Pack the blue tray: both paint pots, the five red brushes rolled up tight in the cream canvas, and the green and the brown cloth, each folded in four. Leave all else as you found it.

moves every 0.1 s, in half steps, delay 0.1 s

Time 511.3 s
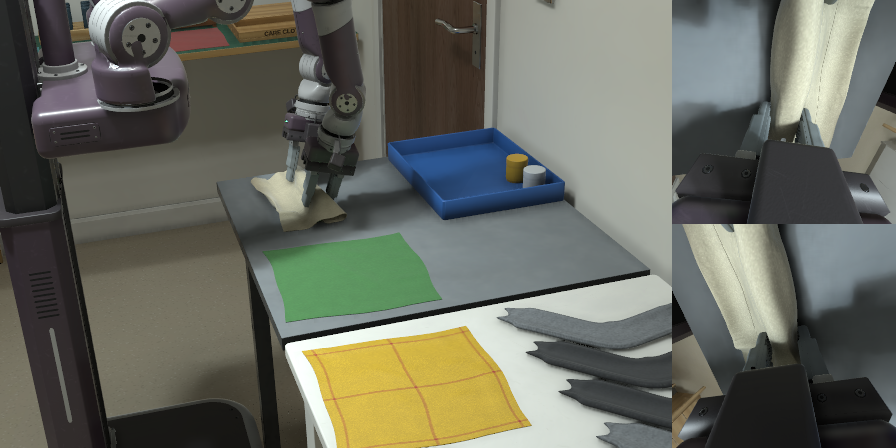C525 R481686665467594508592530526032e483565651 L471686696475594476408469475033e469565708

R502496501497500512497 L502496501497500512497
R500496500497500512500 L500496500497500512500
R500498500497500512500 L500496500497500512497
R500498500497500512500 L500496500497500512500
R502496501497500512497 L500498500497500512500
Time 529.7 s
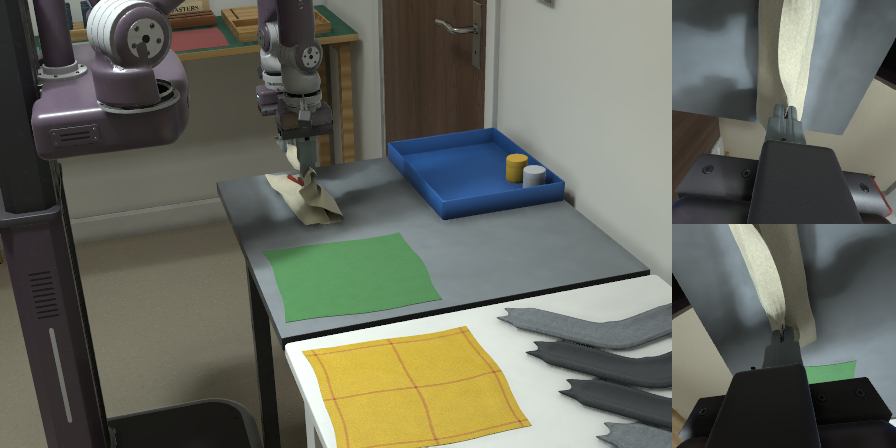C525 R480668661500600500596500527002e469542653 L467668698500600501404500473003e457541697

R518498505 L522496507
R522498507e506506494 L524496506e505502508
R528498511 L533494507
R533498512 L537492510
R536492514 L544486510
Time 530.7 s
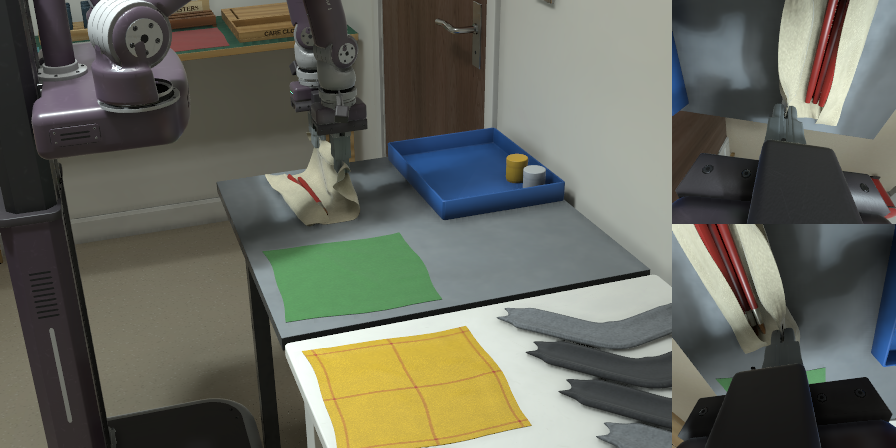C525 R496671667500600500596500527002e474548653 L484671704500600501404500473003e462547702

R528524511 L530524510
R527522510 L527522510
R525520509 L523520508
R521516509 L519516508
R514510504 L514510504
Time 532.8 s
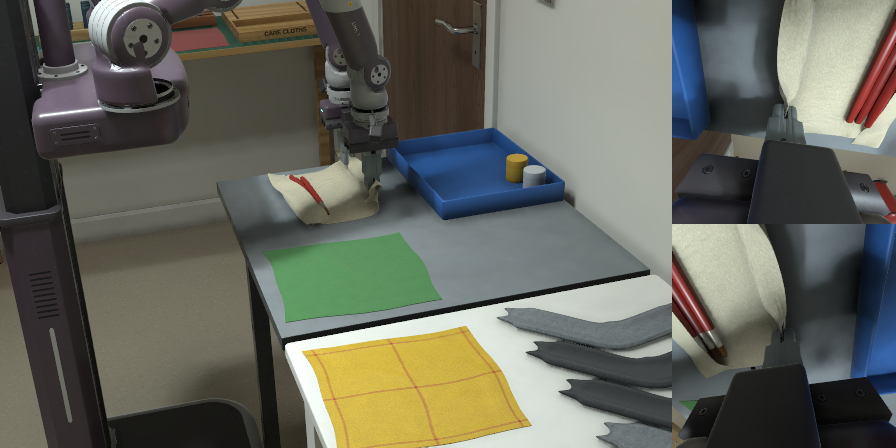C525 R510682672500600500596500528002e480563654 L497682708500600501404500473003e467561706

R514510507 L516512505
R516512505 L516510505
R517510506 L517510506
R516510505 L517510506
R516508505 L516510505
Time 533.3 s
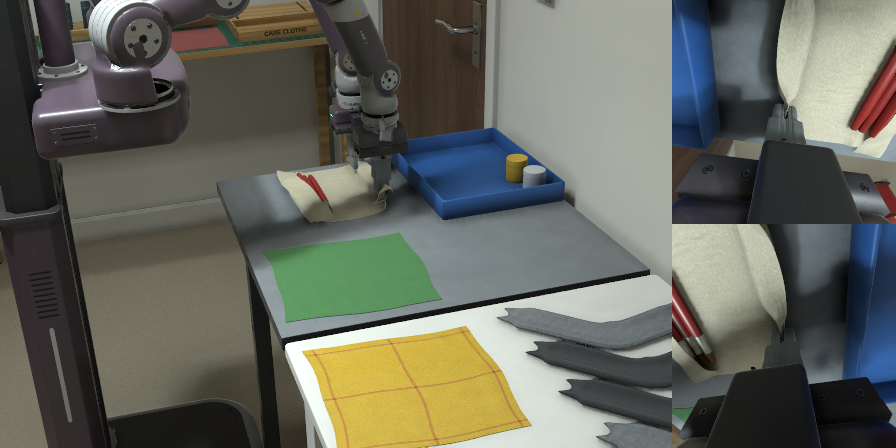C525 R515685674500600500596500528002e482568654 L502685710500600501404500473003e469566707

R516508505 L514508504
R514506504 L509506504
R508504503 L508504503
R503502502 L506502502500498500490
L500502500
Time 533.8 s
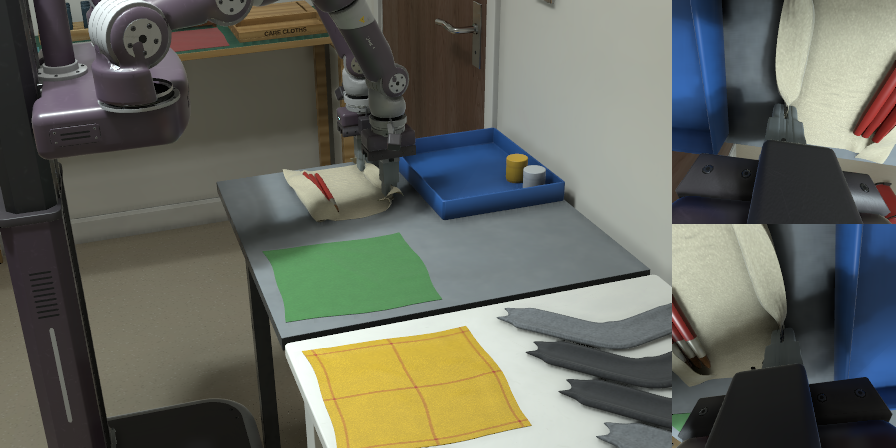C525 R518687675500600500596500528002e483572654 L505686711500600500404500472003e469569708

hold
hold
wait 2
R500498500500500500510 L500500500500502500510
R504496501498502499515 L503500502500502500514
R511494502 L509498504
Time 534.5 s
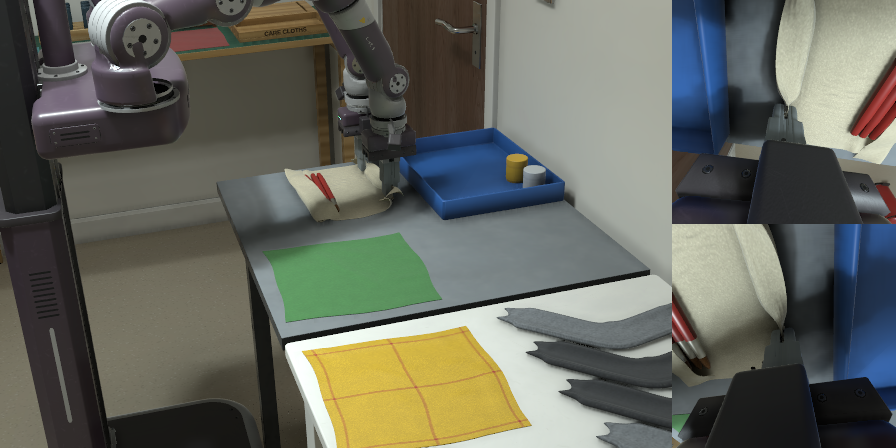C525 R518687675500600500596500527017e483572654 L505686711500600500404500473017e469569708

R514492504 L514492504
R517490506 L516490505
R519490508 L520490506
R521492509 L522492507
R519492508 L522490507
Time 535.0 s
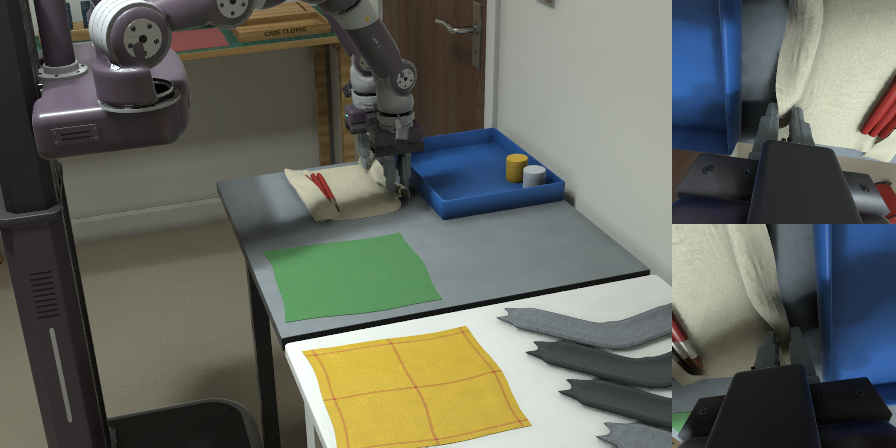C525 R523685676500600500596500527017e483574654 L510685713500600500404500473017e470571709

R516486505 L513486506
R508480503 L508480503
R502476501 L500476500
R498474499 L498474499
R497474498 L497474498
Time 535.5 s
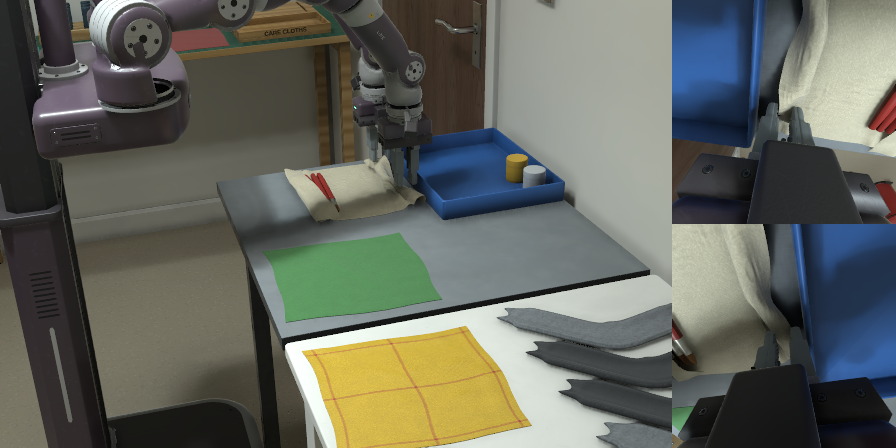C525 R526681678500600500596500527017e483572653 L513681714500600500404500473017e469568709

R494474498 L498474499
R496474499 L496476499
R496478499 L497478501
R498484499 L497484498
R498490499 L498488499
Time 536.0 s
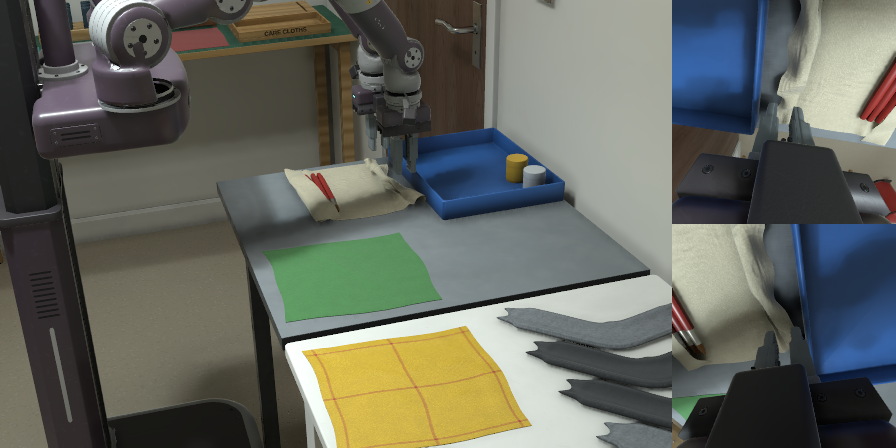C525 R525675678500600500596500527017e482567653 L512675714500600500404500473017e468563709

hold
hold
R498498499
hold
L497498498
R492498497 L491498496
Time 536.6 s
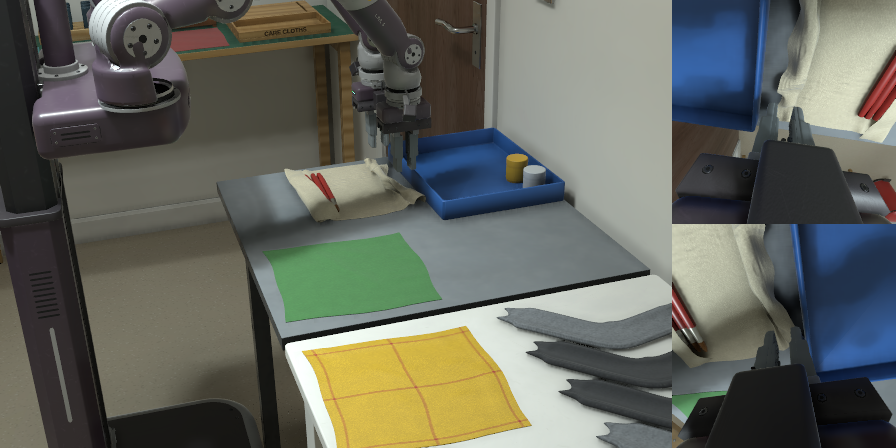C525 R525674677500600500596500527017e482567653 L512674714500600500404500473017e468563709

R483498496500500500503 L483498494500502500503
R469496492 L472498489
R457496489 L459498483498500499500
R445496486 L449496479
R440498485 L444496476
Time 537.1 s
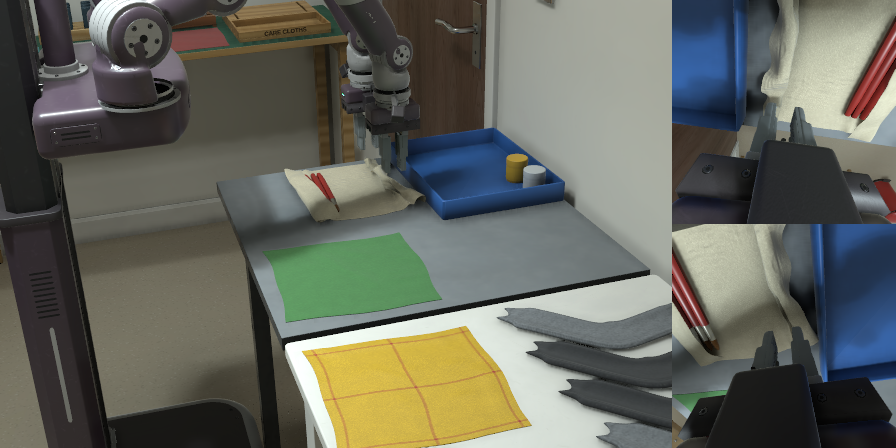C525 R517674676500600500596500527020e480561653 L504674711500600500404500473020e466558707

R439498484 L443498475
R439498484501498503503 L442500476500500500503
R439502484 L442502476
R439506484 L444504476
R439508484500500500500 L446508477
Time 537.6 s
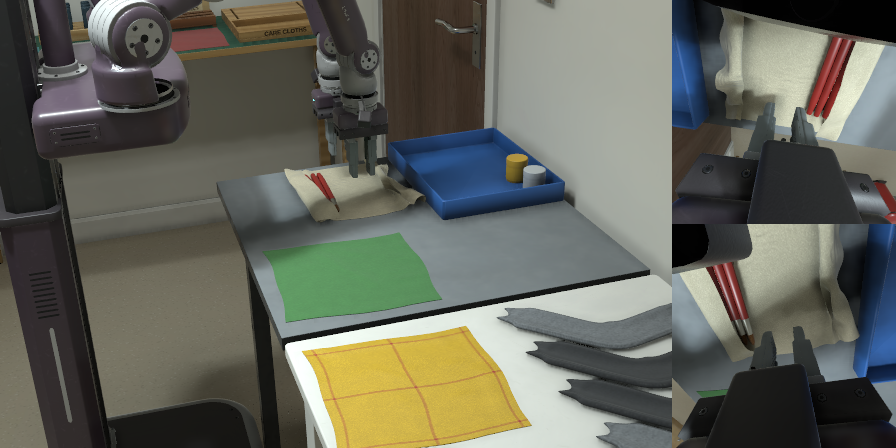C525 R501675672500600500596500528023e476554655 L490675704501600500404501473023e464552703

R439510484 L448510478
R439510484 L448512478
R442510483500500500503 L449512479499500502503
R446510484 L453510481
R453508488e496498517 L459508483
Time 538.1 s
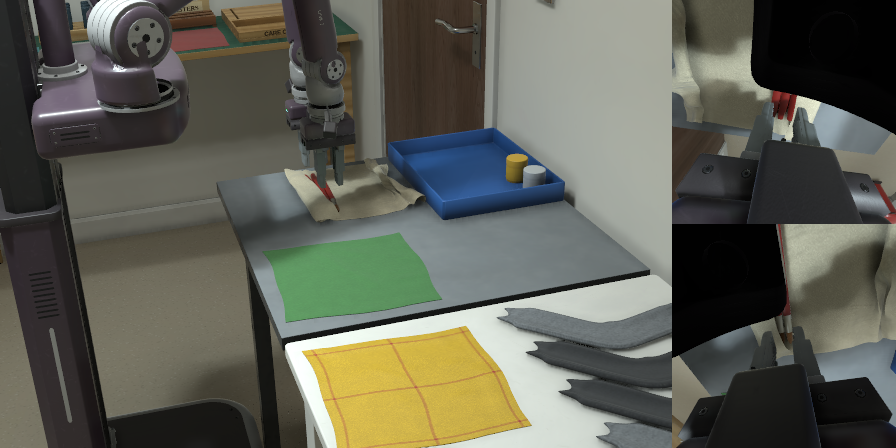C525 R486678668500600500596500527026e472552657 L477678699500600499404500473026e464552699

R463504490 L468506486
R478502493 L479504491500500500500
R488504497
hold
R498498499 L498498499
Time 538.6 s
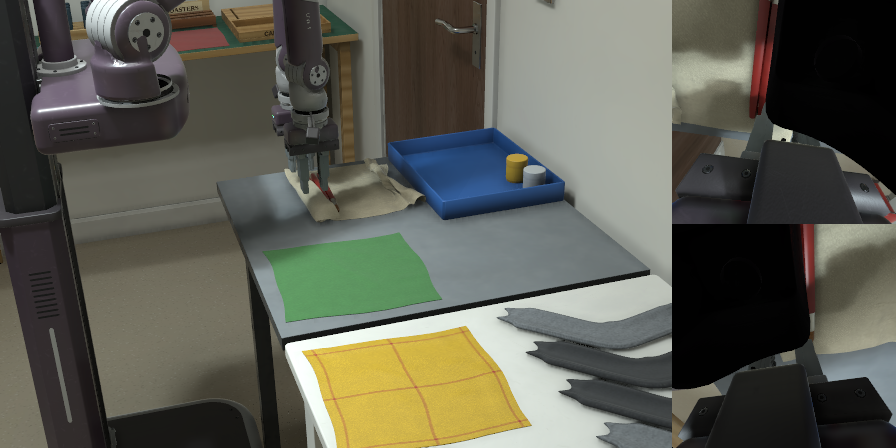C525 R481679666500600500596500527026e471552659 L473679697500600500404500473026e464552696

hold
R498498499
L498498499500500500500
R499500502
L500500500
hold
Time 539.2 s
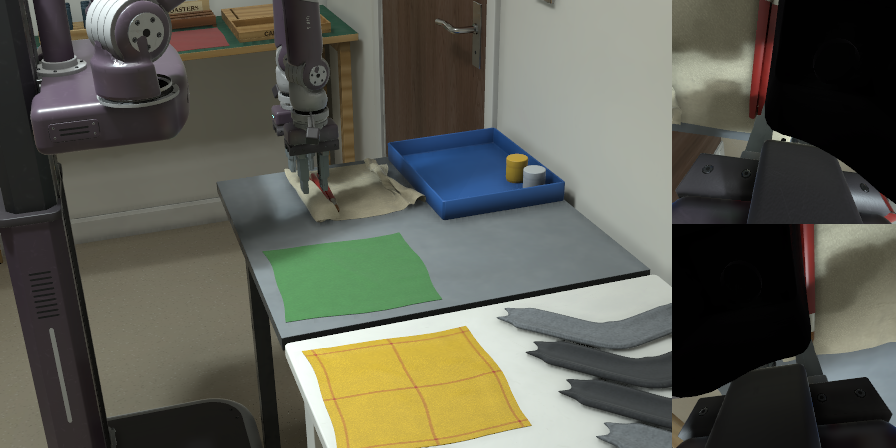C525 R481679667500600500596500527026e471552659 L473679697500600500404500473026e464552696

hold
Le492502502
R499500502502500501504 L502498501498500499505
R499502504504500501500 L503500502497500498500
R500504507506500502505 L501502503494500498505
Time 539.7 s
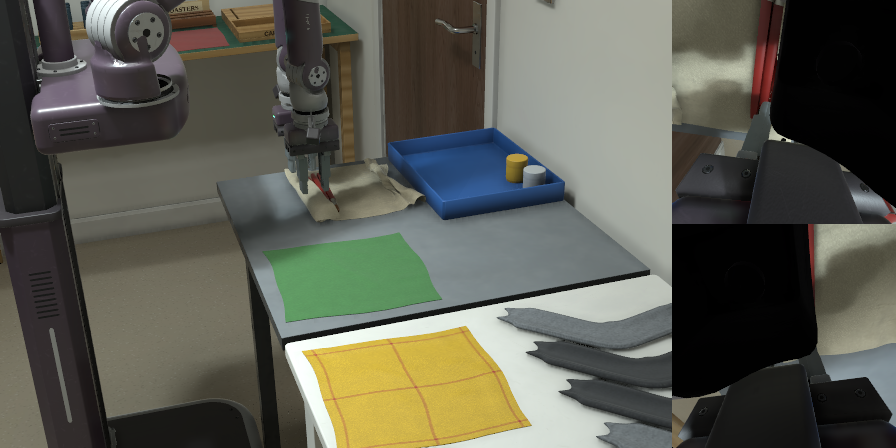C525 R481679667499600501596500527030e471553659 L473679697501600500404501473031e464552697

R502504508508500503500 L499504504491500499500
R502504508508500503505 L499504504488500497506
R502504508509500501500 L499506502488500497500
R501506510506500502500 L497508505491500499500
R502508511e503508499 L501510506e488516511
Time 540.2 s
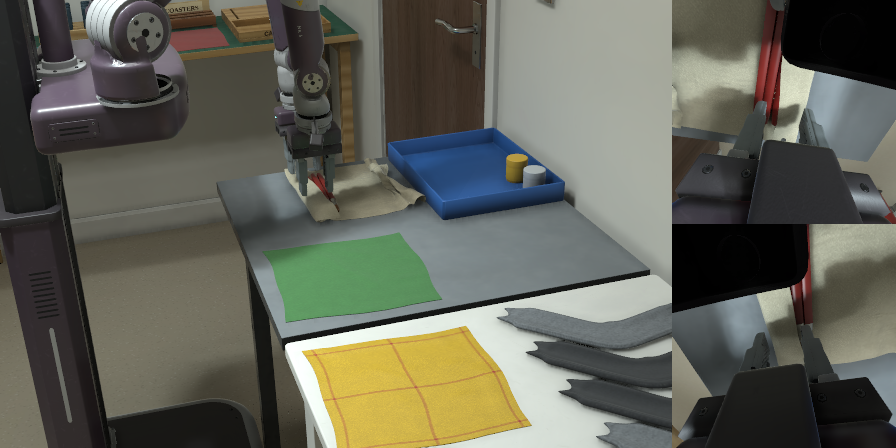C525 R482681669498600507596500527040e469556655 L474681698502600493404500473042e455556702

R503510509502500501500e511510509 L504510505497500501500
R502512508501500503500e511512509 L502510504499500502500
R503510509 L501510503501500503500
R502510508 L501510503501500503500
R500506507500500500500 L501508503
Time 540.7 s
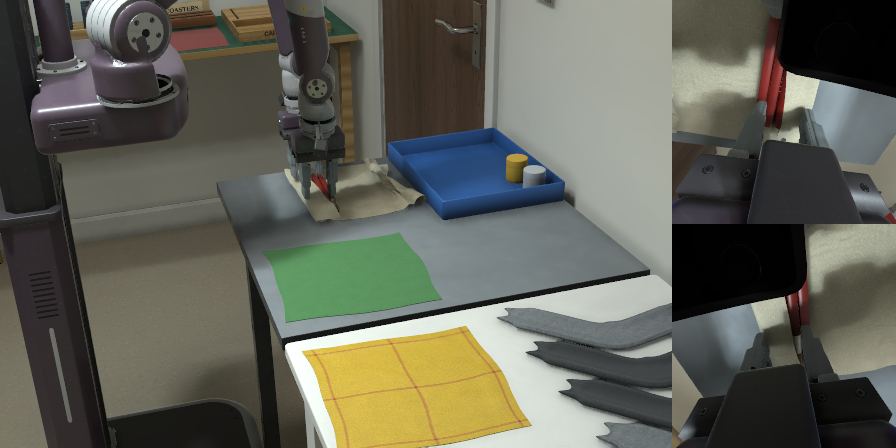C525 R483684672496600507596502527040e471559657 L475684699500600492404498473042e456559703

R499504504499500502500 L501504503
hold
R498500499
hold
hold
hold
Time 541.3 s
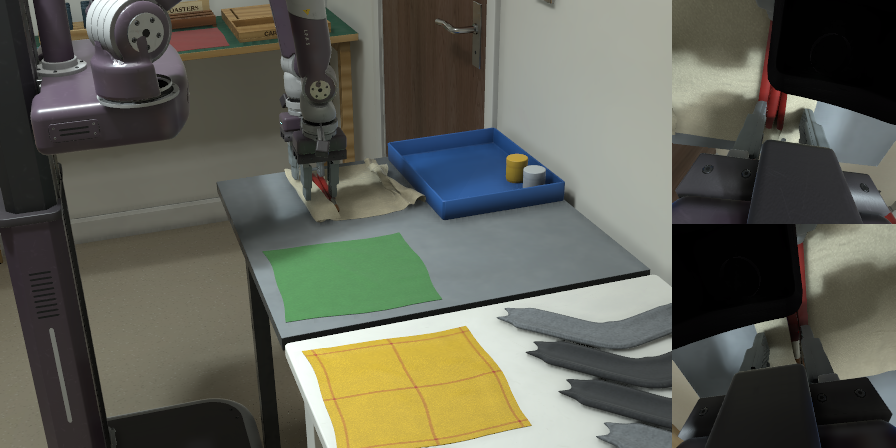C525 R483685673495600507596503527040e472560658 L475685700500600492404498473042e456560703

L498500499
R498500499
L498500499
R498500499 L498500499
R498500499 L498502499
R497502501
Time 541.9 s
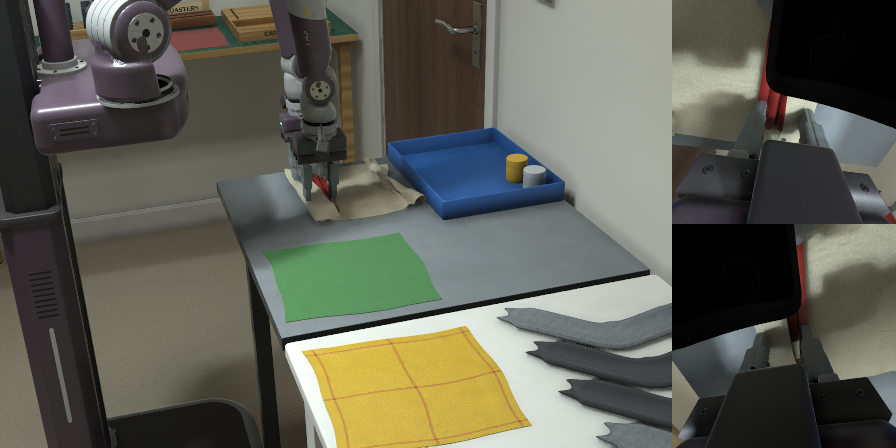C525 R483685673495600507596503527040e472560658 L475685700500600492404498473042e456561703

L498502499
R498500499
R498500499500500500505 L497502498500500500505
R497500498 L496502499
R494502498500500500504 L494502498499500502505
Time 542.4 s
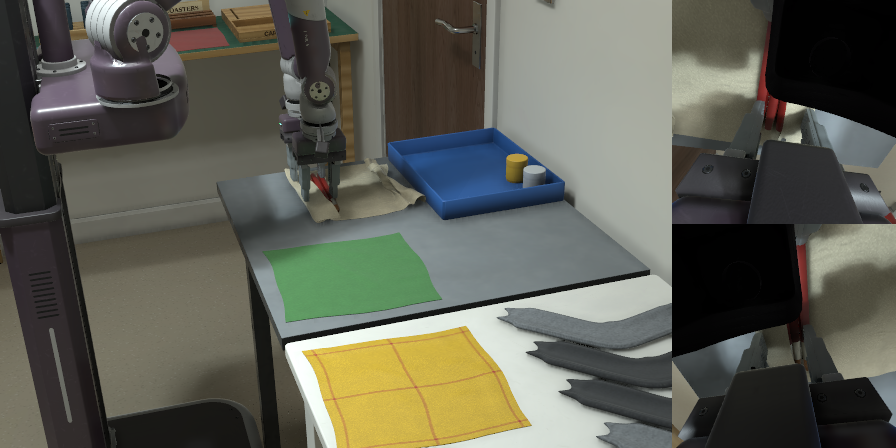C525 R483686673495600507596503527045e472560658 L475686699500600492404498473047e456561703

R494500498 L494500498
R494500498502500501505 L496500499500500500505
R494500498 L494500498
R492502497500500500505 L494500498500500500505
R492500497 L492500497
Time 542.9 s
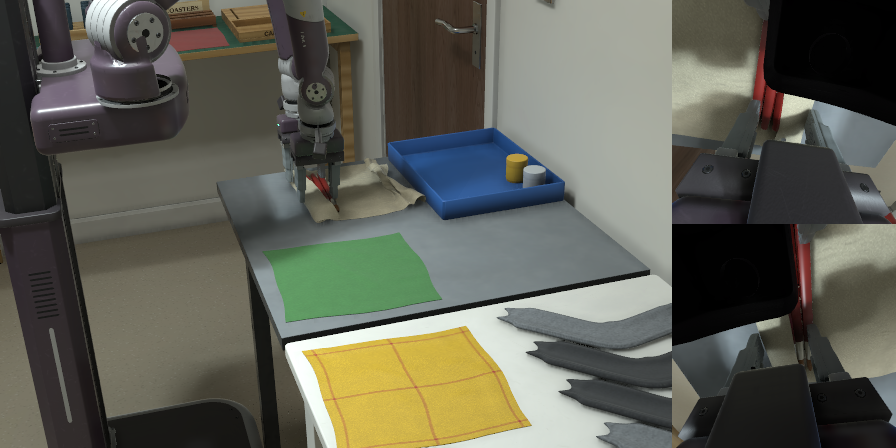C525 R482686672495600507596503527059e471560658 L474685699500600492404498473061e455561703

R492500497500500500504 L494500498499500502504
R492500497 L494500498
R492500497500500500505 L494500498500500500505
R492500497 L492500497
hold
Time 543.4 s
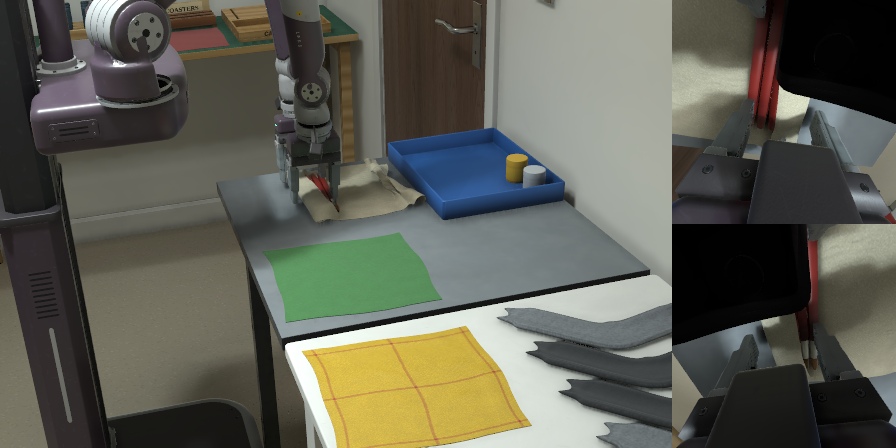C525 R480686672496600507596502527068e470560658 L472686699500600492404498473070e455561703

L497500498
hold
hold
L499498497498500499497
L501496496
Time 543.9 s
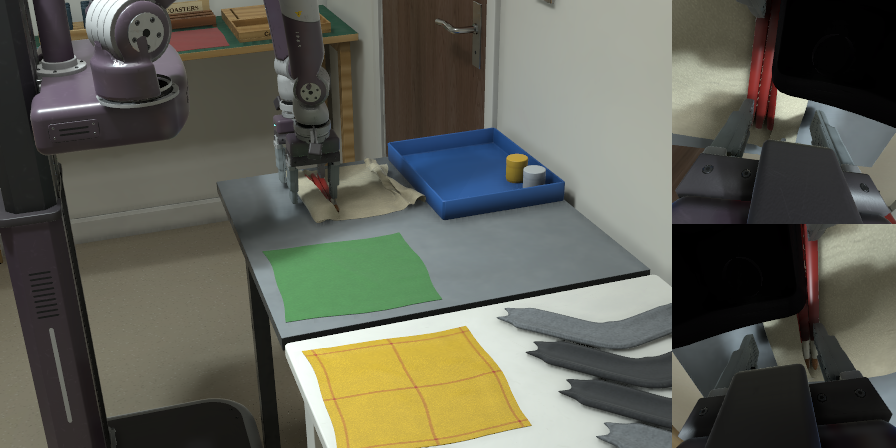C525 R480686672496600507596502527068e470560658 L472686699500600492404498473067e454561703

L505492496499500497494
L508490495501500496486
L513492492502500494500
L517496489502500494495
R498502499 L515500491502500494500
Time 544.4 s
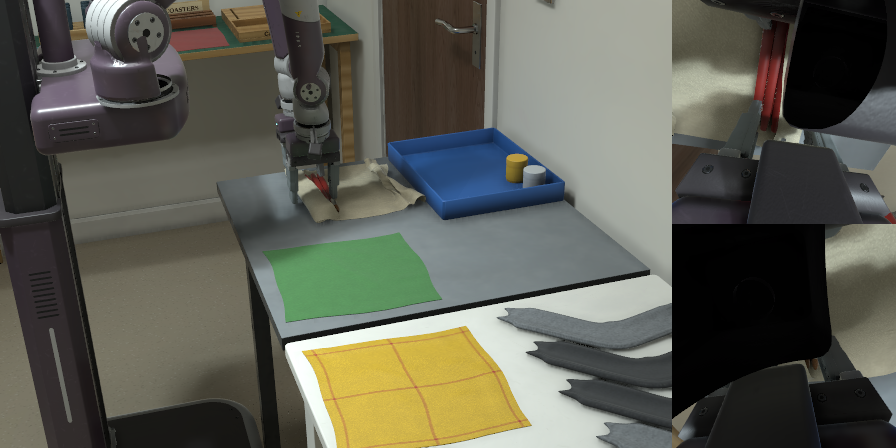C525 R480686672496600507596502527068e470560658 L475684697504600492404502473048e453560701

L513502492
L506502494499500497500
L501504498
hold
hold
